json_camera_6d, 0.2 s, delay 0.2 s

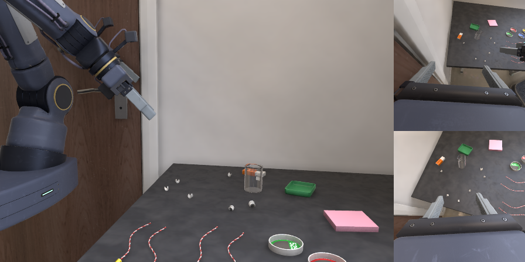R -110 -45 835, 66 71 23, 17 16 -97, 75. L -201 -152 1055, 75 66 -6, -21 15 -97, 110. Camera 291, 1 -99 -17
{"right": {"position": [-0.110, -0.045, 0.835], "rotation": [0.730, -0.683, 0.014, 0.170, 0.162, -0.972], "gripper": 0.075}, "left": {"position": [-0.201, -0.152, 1.055], "rotation": [0.628, -0.737, -0.250, -0.211, 0.148, -0.966], "gripper": 0.110}}

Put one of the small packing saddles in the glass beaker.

{"right": {"position": [-0.097, 0.019, 0.856], "rotation": [0.727, -0.687, 0.004, 0.161, 0.165, -0.973], "gripper": 0.035}, "left": {"position": [-0.201, -0.153, 1.055], "rotation": [0.628, -0.737, -0.250, -0.211, 0.149, -0.966], "gripper": 0.110}}
